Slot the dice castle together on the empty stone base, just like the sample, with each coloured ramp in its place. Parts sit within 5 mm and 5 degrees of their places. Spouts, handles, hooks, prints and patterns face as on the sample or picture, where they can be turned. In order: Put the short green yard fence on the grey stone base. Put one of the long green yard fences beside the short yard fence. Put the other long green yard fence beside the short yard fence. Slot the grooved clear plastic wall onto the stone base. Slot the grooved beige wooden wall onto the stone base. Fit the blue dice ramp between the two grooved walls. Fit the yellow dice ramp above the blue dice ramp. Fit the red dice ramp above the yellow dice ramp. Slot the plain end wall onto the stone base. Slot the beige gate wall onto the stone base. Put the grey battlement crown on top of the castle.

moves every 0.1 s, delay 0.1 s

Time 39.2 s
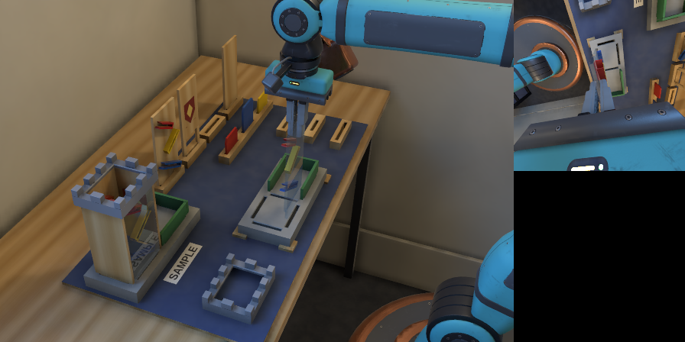C536 R522647485500600500407500537005

hold
R501499499
hold
hold
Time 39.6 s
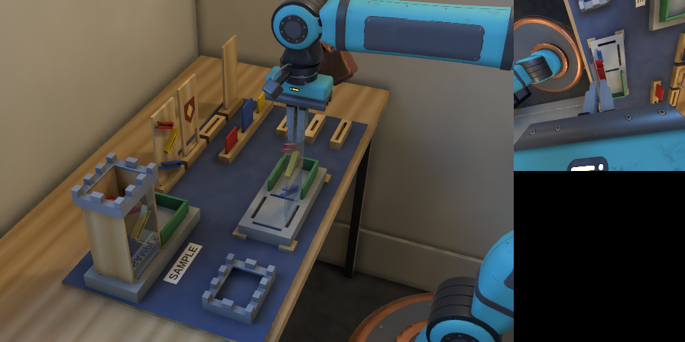C536 R522648485500600500407500537005

R501499500
R501501500
R501503501
R501505500
R501505500
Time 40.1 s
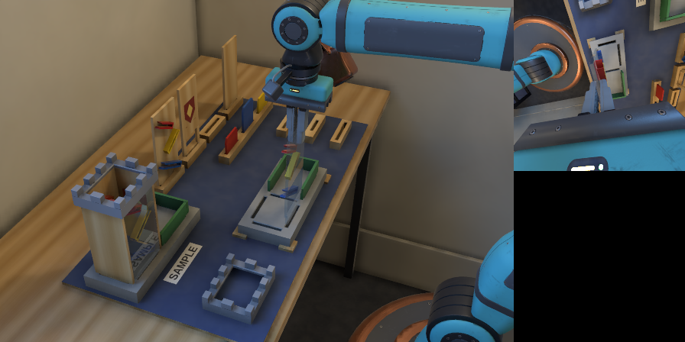C536 R522649485500600500407500537005

R501506500
R501506500
R501506500
R501506499
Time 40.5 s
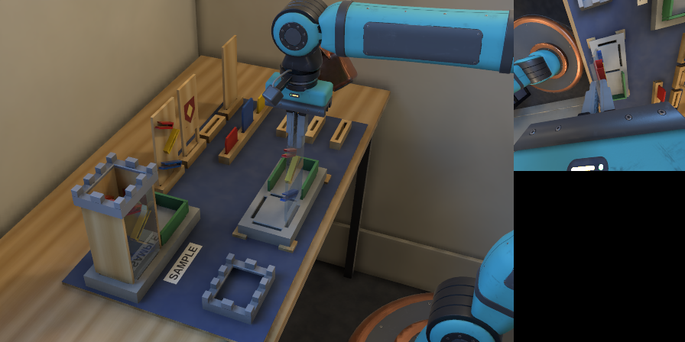C536 R522652485500600500407500537006

R501505499
R501506499
R501506500
R501506500
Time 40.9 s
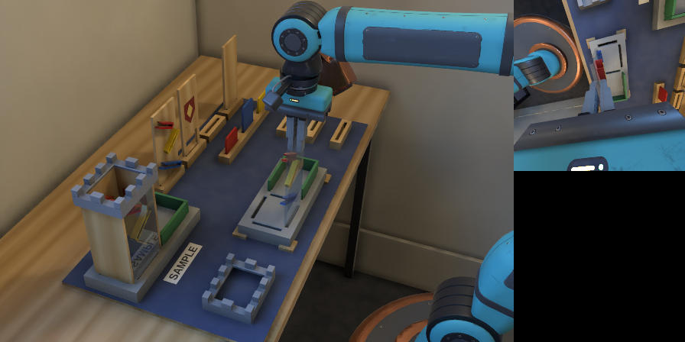C536 R522654485500600500407500537005

R501506500
R501505499
R501503499
hold
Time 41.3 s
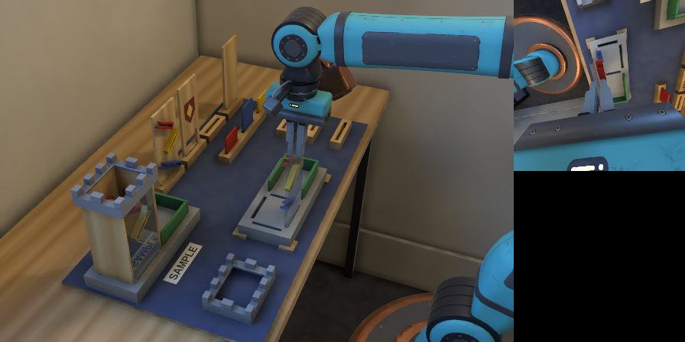C536 R522656485500600500407500537006

R501500500
hold
hold
R501499499
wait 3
R501499500500500500523
hold
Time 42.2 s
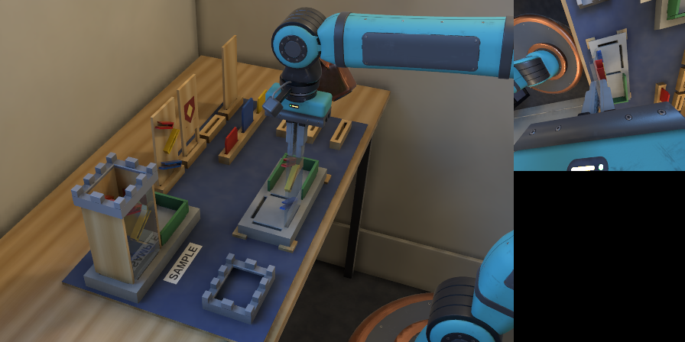C536 R522656485500600500407500537005

hold
hold
R501498499
R501494499
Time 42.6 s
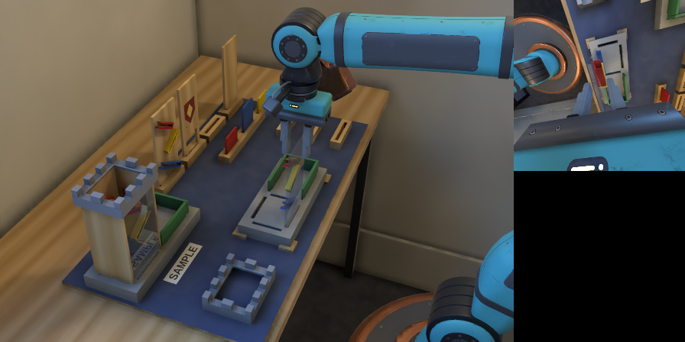C536 R522656485500600500407500537028

R501488500
R500479500
R497474502
R488473506
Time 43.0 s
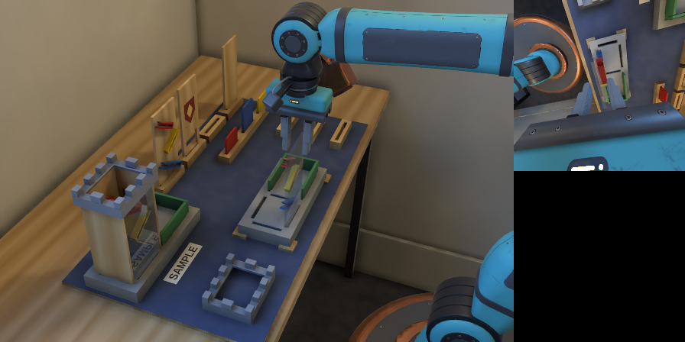C536 R522652485500600500407500537028

R476476513
R462482520
R452488525
R444493529
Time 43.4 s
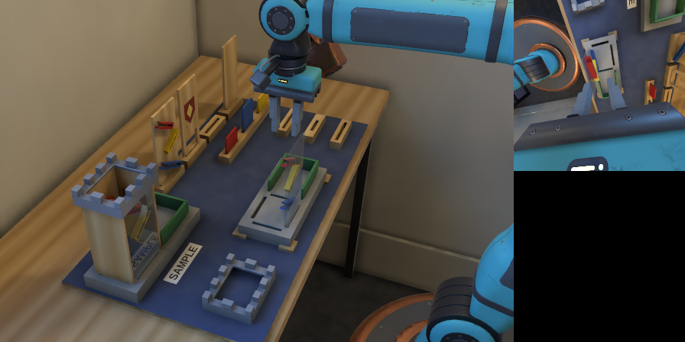C536 R513644490500600500407500537028

R441496531
R439498532
R439498532
R439499532
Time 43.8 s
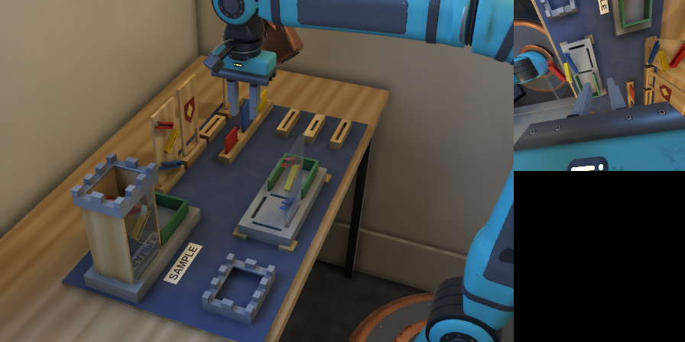C536 R492643501501600500407501537028

R439500532
R439502532
R441504531
R446506529
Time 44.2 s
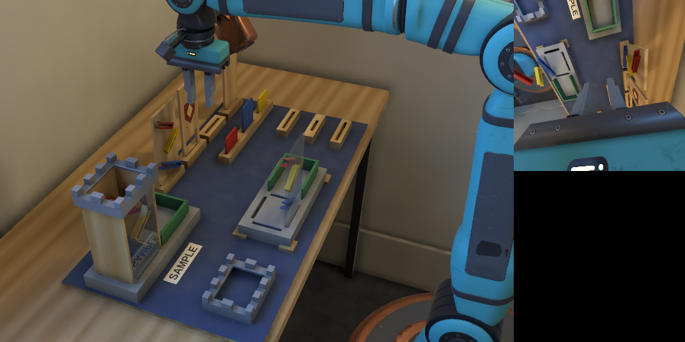C536 R470643511501600500407501537028

R454510524
R467517517
R480523511
R491526505
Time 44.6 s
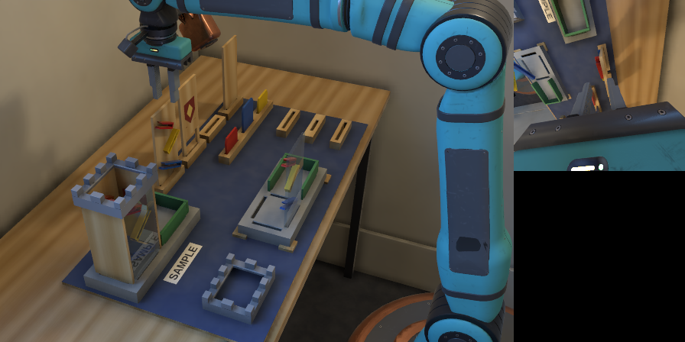C536 R455648519501600500407501537028

R497524502
R500518500
R501512499
hold
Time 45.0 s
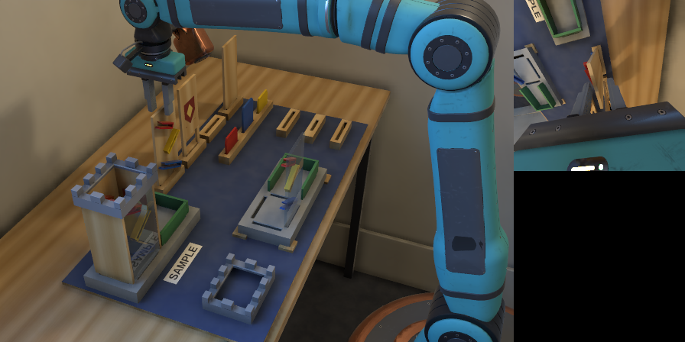C536 R453656520500600500407500537028

hold
hold
R501499500
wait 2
R501499501
hold
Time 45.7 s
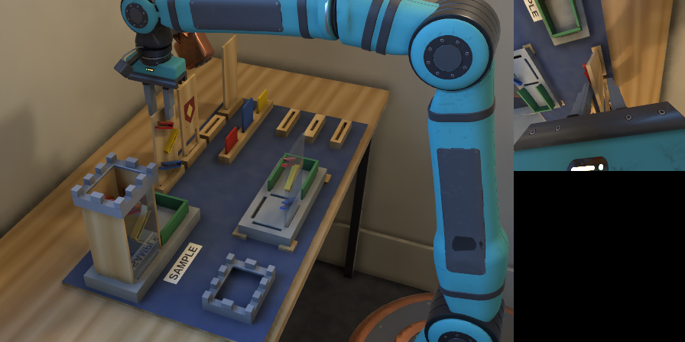C536 R453657520500600500407500537028

hold
hold
R501499499500500500472
hold
hold
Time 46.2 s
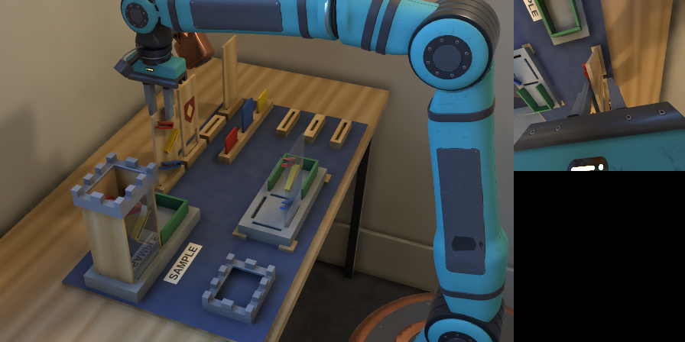C536 R453657520500600500407500537010

hold
hold
R501496500
R501491500
